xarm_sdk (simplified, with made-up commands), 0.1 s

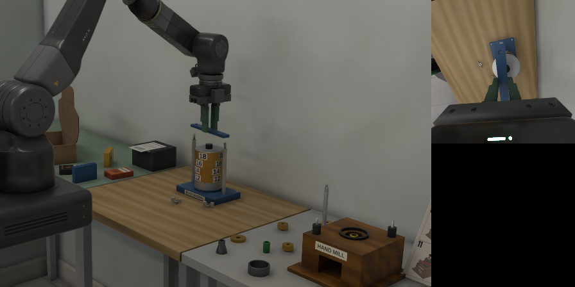R 626 -16 205, 0 0 -100, 99 -12 0, 20. Base. Camera -674 -1419 658, 66 70 -25, 73 -68 3
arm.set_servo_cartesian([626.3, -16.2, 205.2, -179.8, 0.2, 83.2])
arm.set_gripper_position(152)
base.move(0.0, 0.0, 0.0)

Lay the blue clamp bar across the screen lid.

arm.set_servo_cartesian([637.9, -4.1, 194.4, -179.8, 0.2, 89.7])
arm.set_gripper_position(0)
base.move(-0.1, 0.0, 0.0)
